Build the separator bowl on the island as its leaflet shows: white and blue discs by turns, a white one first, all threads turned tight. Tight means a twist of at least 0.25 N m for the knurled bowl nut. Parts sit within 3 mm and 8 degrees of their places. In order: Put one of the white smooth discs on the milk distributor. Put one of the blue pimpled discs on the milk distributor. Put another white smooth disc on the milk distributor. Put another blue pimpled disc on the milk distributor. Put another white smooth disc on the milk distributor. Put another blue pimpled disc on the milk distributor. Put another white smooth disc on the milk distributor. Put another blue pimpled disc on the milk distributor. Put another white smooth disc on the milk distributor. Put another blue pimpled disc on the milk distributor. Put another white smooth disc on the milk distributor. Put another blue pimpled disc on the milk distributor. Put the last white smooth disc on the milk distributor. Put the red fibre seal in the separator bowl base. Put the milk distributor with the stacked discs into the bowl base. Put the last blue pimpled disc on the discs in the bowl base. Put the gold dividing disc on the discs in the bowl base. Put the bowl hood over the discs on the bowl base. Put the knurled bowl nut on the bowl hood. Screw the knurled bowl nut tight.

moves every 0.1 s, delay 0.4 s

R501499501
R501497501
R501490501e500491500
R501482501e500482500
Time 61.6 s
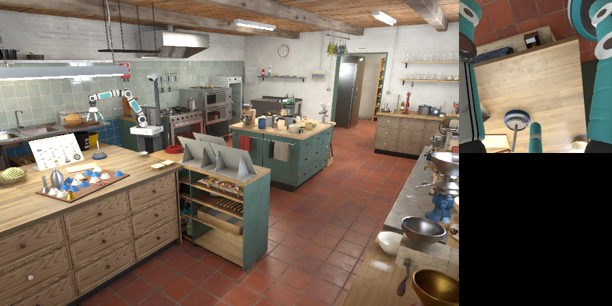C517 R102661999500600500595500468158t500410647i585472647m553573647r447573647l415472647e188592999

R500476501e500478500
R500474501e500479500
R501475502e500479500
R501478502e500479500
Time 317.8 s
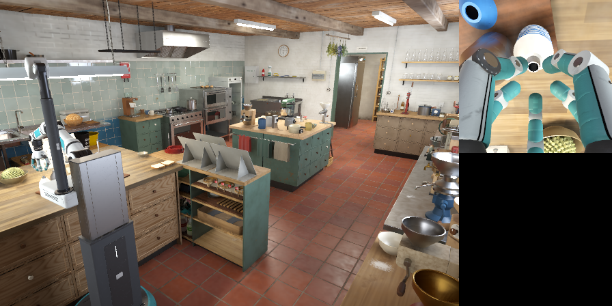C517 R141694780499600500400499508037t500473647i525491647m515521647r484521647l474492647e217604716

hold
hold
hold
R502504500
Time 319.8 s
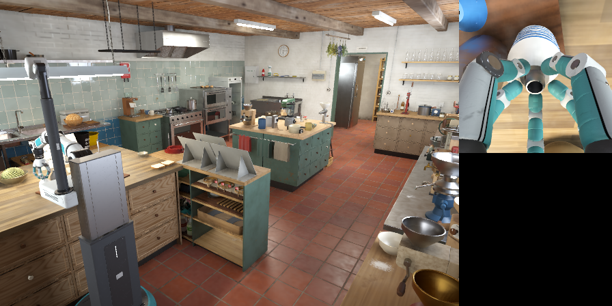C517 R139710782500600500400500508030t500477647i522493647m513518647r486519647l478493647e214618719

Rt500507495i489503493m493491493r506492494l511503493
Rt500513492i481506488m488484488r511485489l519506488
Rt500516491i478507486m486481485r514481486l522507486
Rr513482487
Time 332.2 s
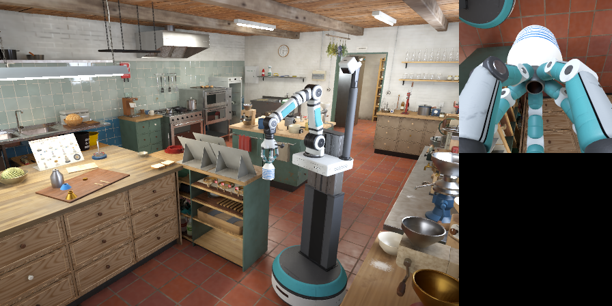C517 R564653702500600500401500511018t500483646i515495646m510513646r490514646l483495646e640549753

B454492538
B450491541
B447489544
B444488547
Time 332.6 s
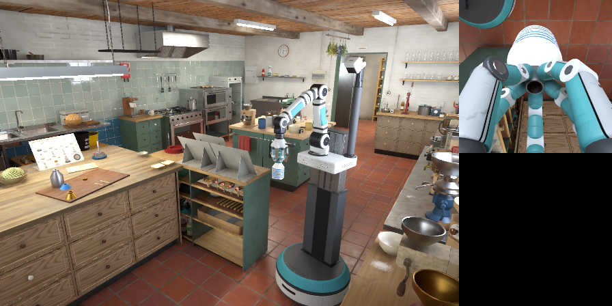C517 R581654704500600500400500502018t500483646i516495646m510513646r490514646l484495646e652549761

B440488550
B438488552
B436487554
B433486556
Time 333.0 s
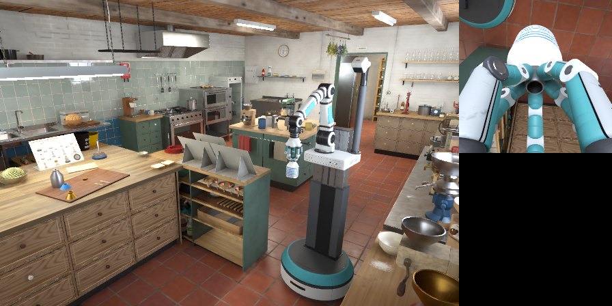C517 R606653710500600500401500489018t500483646i516495646m510513646r490514646l484495646e669549775

B431486557
B431486558
B430485559
B429485559
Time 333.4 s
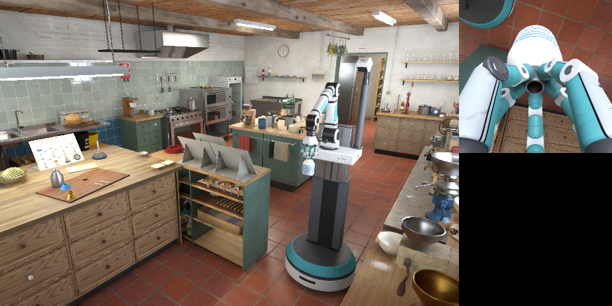C517 R637654722500600500404500473018t500483646i516495646m510513646r490514646l484495646e687549796

B429485559
B429485559
B430485559
B431486558
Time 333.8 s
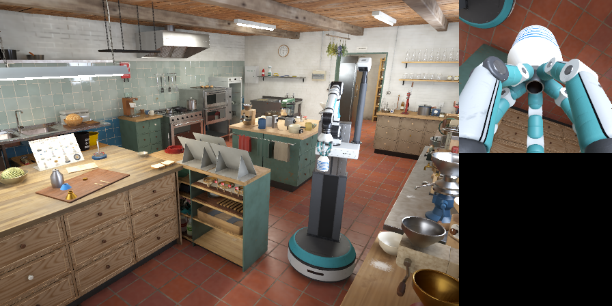C517 R667654741500600500410500456018t500483646i516495646m510513646r490514646l484495646e703549822

B432486557
B433486555
B436487553
B439488551
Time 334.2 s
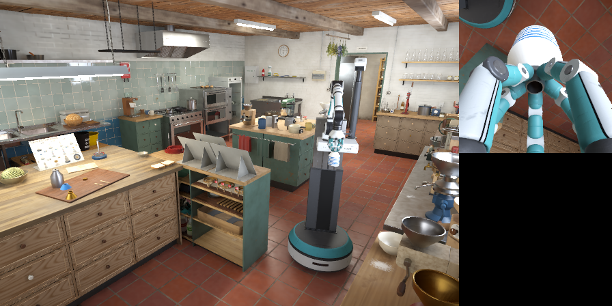C517 R694653765500600500420500441018t500483646i516495646m510513646r490514646l484495646e715549852

B441488550
B444489547
B447490544
B451490541
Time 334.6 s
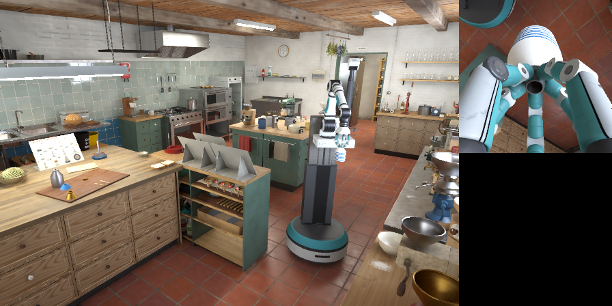C517 R715653792500600500431500428018t500483646i516495646m510513646r490514646l484495646e721549881

B455491537
Rm488483488l520509487 B459493534
B464494530
B468494526
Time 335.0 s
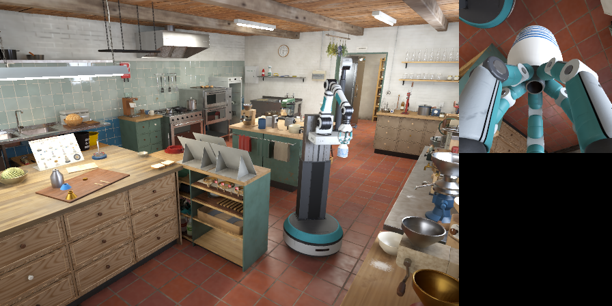C517 R729653817500600500442500419018t500483646i516495646m510513646r490514646l484495646e722549907

B473495523
B478496519
B483497514
B488498509
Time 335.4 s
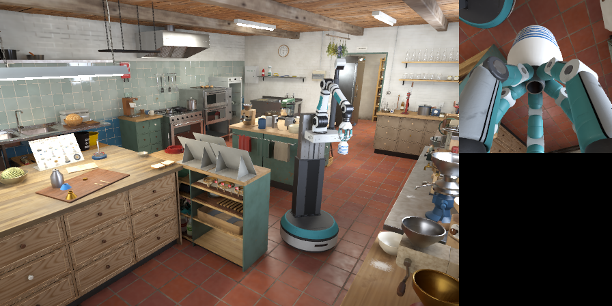C517 R736653836500600500450500413018t500483646i516495646m510513646r490514646l484495646e720549925

B493499505
hold
hold
hold
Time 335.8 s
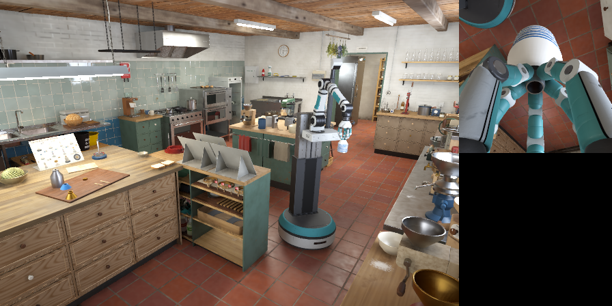C517 R739653846500600500455500411018t500483646i516495646m510513646r490514646l484495646e718549935

B498499500
B493496501
B488493501
B483490502
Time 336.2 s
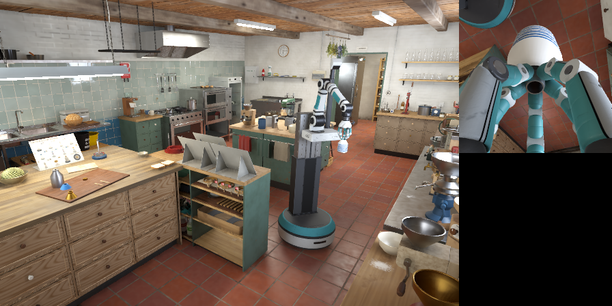C517 R739654847500600500455500410018t500483646i516495646m510513646r490514646l484495646e717549937

B478487502
B474484503
B469481503
B465478504
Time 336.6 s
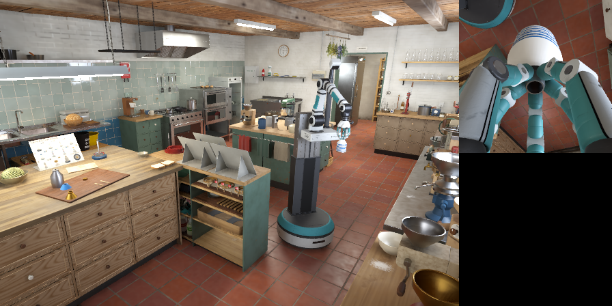C517 R737653850500600500456500410018t500483646i516495646m510513646r490514646l484495646e715549940

B461476504
B457474505
B453472505
B450469505
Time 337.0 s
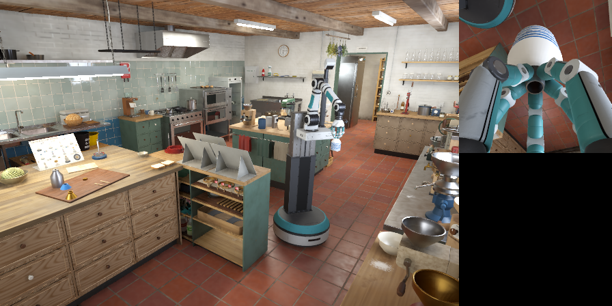C517 R728654860500600500456500410018t500483646i516495646m510513646r490514646l484495646e706549949

B447468505
B445466506
B443465506
Rm488483487r511482487l520507487 B441464506
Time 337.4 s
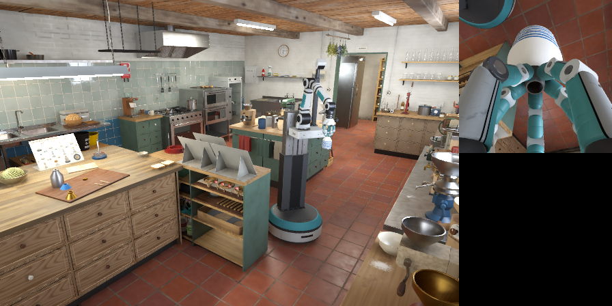C517 R713654877500600500458500409018t500483646i516495646m510513646r490514646l484495646e691549965

B440464506
B439463507
B439462507
B439462506
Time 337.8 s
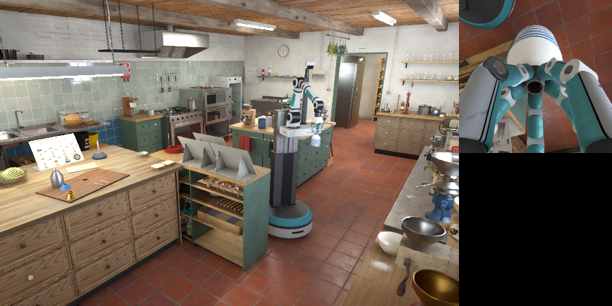C517 R693654898500600500459500409018t500483646i516495646m510513646r490514646l484495646e670549984

B440463506
B441464507
B442465507
B444466506
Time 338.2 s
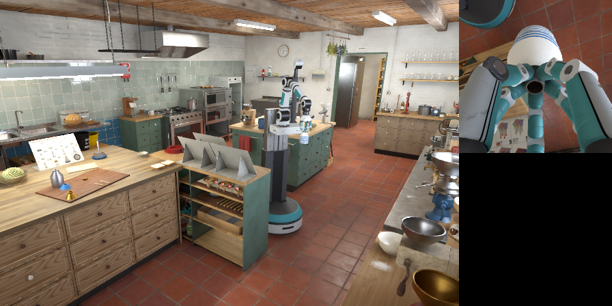C517 R672653920500600500461500408018t500483646i516495646m510513646r490514646l484495646e648549999

B446467505
B449469505
B452471505
B455472505
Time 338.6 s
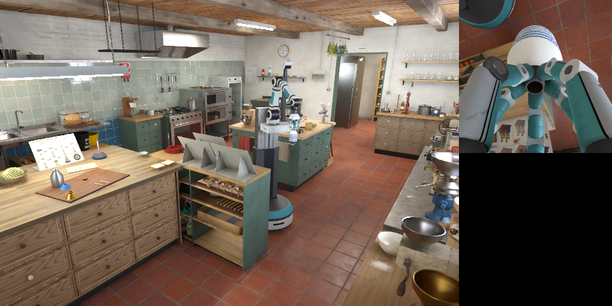C517 R652654941500600500463500407018t500483646i516495646m510513646r490514646l484495646e625549999

B459475504
B463478504
B467480504
B472482503
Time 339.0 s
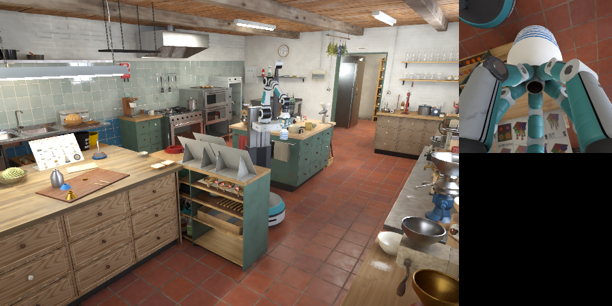C517 R633653959500600500465500406018t500483646i516495646m510513646r490514646l484495646e605549999

B477485502
B481489502
B486492502
B491495501
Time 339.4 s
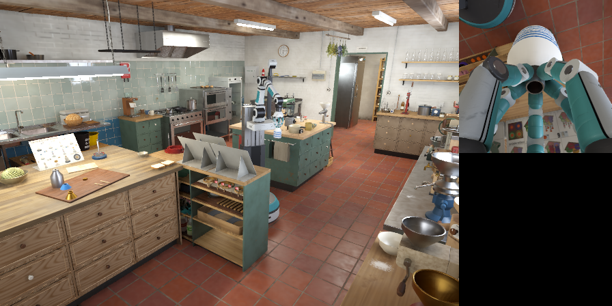C517 R620653971500600500466500406018t500483646i516495646m510513646r490514646l484495646e590549999

hold
B497498500
B494496501
B488493501
